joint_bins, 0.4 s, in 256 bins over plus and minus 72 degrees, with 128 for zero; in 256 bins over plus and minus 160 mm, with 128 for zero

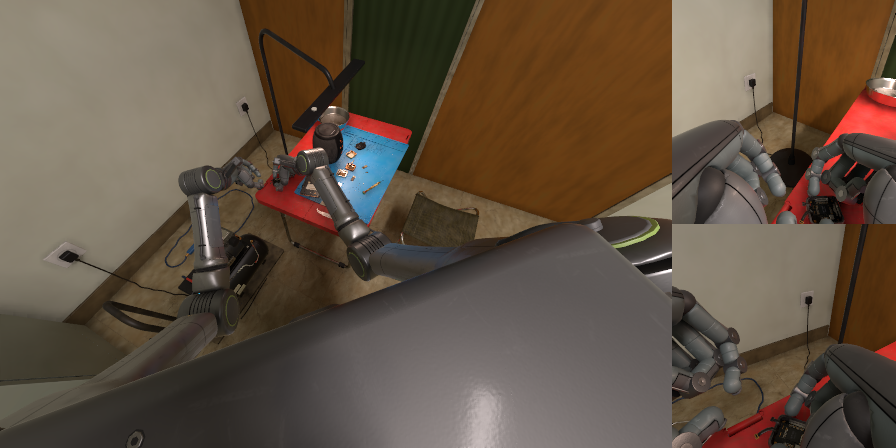R joints 31 -7 79 14 -64 23, 743 1 5, 3 55 -84, 100 -4 0, 18, tips 21 31 128, 20 79 130, 8 54 75, -12 51 67, -26 50 61. L joints 29 -3 90 17 -72 28, 729 43 49, 5 -57 -82, -100 -9 0, 7, tips 21 -38 128, 21 -74 130, 7 -52 88, -12 -48 79, -26 -46 71. Torso joints 380. Camera 119 -23 654, 49 -18 -85, -33 -94 0

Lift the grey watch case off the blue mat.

128 128 127 128 129 128 7 128 129 128 128 127 128 128 128 128 128 128 128 128 128 128 128 128 128 128 128 128 16 128 128 128 128 128 128 128 128 128 128 128 128 128 128 128 128
